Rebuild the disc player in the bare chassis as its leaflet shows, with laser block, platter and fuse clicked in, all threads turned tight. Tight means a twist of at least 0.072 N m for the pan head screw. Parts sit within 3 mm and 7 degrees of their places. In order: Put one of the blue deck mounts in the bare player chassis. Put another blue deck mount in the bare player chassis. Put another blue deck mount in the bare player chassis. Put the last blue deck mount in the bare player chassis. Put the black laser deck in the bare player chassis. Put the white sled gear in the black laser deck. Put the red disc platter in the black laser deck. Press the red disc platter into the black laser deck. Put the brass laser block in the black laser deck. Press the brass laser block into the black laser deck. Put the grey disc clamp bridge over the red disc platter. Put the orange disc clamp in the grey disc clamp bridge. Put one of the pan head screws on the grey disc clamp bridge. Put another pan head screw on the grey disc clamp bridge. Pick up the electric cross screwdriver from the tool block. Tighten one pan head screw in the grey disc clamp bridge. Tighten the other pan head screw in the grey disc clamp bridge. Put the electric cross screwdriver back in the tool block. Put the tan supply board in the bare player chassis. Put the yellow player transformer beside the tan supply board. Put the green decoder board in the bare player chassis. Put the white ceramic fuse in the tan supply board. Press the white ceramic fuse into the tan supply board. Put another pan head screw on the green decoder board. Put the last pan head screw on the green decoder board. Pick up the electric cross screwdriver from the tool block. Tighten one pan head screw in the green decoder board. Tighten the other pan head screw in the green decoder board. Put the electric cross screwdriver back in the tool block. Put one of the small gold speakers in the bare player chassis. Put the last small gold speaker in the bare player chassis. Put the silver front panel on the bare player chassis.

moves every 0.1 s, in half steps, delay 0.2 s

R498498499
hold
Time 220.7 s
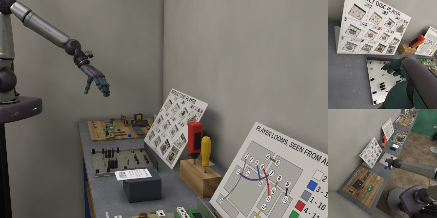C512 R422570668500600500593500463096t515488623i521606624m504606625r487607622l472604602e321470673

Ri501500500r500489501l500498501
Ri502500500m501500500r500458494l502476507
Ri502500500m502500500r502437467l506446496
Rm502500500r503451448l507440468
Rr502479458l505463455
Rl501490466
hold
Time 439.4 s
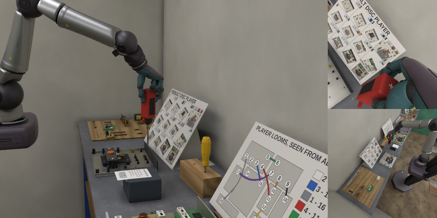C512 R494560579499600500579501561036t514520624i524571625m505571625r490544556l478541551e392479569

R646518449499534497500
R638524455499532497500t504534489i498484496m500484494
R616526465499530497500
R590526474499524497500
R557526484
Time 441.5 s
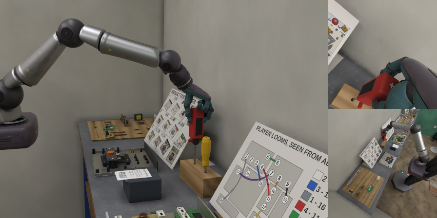C512 R531578566500600499594500535036t513520624i523571625m506572625r490544556l478541551e422502568

R500540500
hold
hold
hold
hold
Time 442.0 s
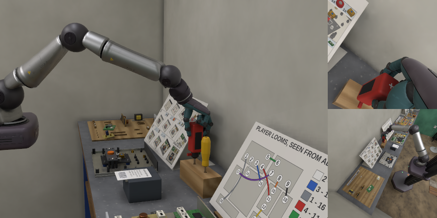C512 R531588566499600500594501535036t514520624i523571625m506572625r490544556l478541551e425505566

R498498499t501517496i499492498m500492497
R498498499t501500500i500499500m500499500
Rt500498500i500502500m500502500
Rt500497500i500504500m500504500
Rt500491500i500511500m500511500r500499502l500500501
Rt500492500r501497504l501497503
Rt501496500i500506500m500505500r500498507l501498505
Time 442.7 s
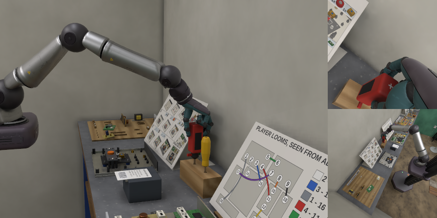C512 R531588566499600499594501535047t514515624i523577625m506577625r490543556l478541551e425505566

Rr500500505l501499503
Rr500500503l500500502
Rr500500502l500500502
Rr500500502
Rr500500502l501500502
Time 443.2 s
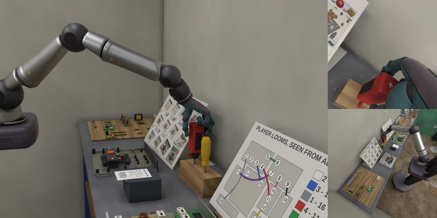C512 R531588566499600499594501535057t515511624i523582625m506583625r490541564l478539557e425505566

R497488501
R497468501r500499501l500500502
R498448499r500499501
R498434499l500500501
R498430499
R497434501
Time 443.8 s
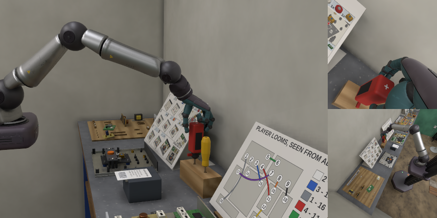C512 R531580566500600499594501535057t515511624i523582625m506583625r490540566l478539559e423503567

R497448501
hold
hold
hold
hold
